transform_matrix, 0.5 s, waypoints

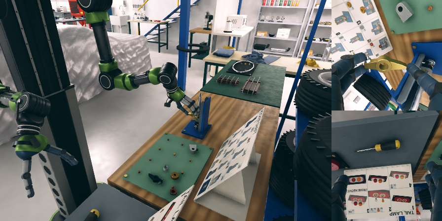R 335 -290 1079, 57 0 -82, 0 100 0, 126, tips 0 -75 146, 12 74 147, -12 74 147. L 547 303 1082, 65 19 -74, -73 45 -52, 67, tips 0 42 145, 12 -43 147, -12 -42 146. Base. Camera 875 -511 1581, -44 75 -49, 86 51 1
right matrix: -0.820 -0.002 0.573 0.335 0.000 1.000 0.005 -0.290 -0.573 0.004 -0.820 1.079; gripper: 0.126; thumb: 0.000 -0.075 0.146; index: 0.012 0.074 0.147; middle: -0.012 0.074 0.147
left matrix: -0.233 -0.727 0.646 0.547 -0.874 0.447 0.189 0.303 -0.426 -0.520 -0.740 1.082; gripper: 0.067; thumb: 0.000 0.042 0.145; index: 0.012 -0.043 0.147; middle: -0.012 -0.042 0.146
base: 0.000 0.000 0.000

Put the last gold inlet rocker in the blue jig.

right matrix: -0.819 -0.002 0.573 0.335 0.000 1.000 0.005 -0.290 -0.573 0.004 -0.819 1.079
left matrix: -0.775 -0.392 0.495 0.539 -0.358 0.919 0.168 0.369 -0.521 -0.047 -0.852 1.131; gripper: 0.052; thumb: 0.000 0.033 0.144; index: 0.012 -0.035 0.146; middle: -0.012 -0.034 0.146
